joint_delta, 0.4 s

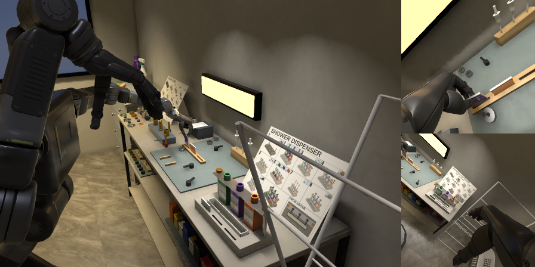R joints 107 67 -38 103 -75 115 -162, 322 -342 549, 0 0 -100, 89 45 0, 96, tips 15 -12 123, 21 106 124, 4 106 125, -13 107 122, -28 104 102. L joints 73 75 -94 57 98 -30 0, 493 662 94, 3 0 -100, -95 -32 -3, 0, tips 14 -38 124, 24 -53 126, 6 -55 125, -9 -41 58, -21 -40 52. Torso joints 307. Base. Camera 410 -915 736, 10 92 -37, 99 -11 -2

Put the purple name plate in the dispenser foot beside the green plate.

Rt500500500 L514529489606406502596499t503487495i499507498m500506497r499499499l500500500 B500500500
